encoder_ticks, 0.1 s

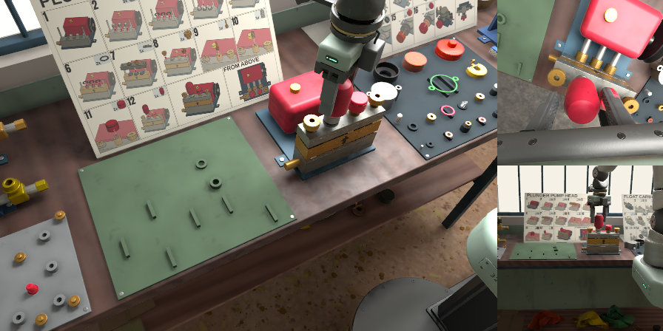R joints 89 13 31 120 -8 50 -171, 239 -355 168, 0 1 -100, -88 -47 -1, 60. Torso joints 530. Camera 587 5 621, -28 -53 -80, -89 45 1
3057,2199,2400,3409,1954,2613,103,60,530

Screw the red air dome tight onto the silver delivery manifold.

3054,2200,2397,3410,1954,2612,114,40,530
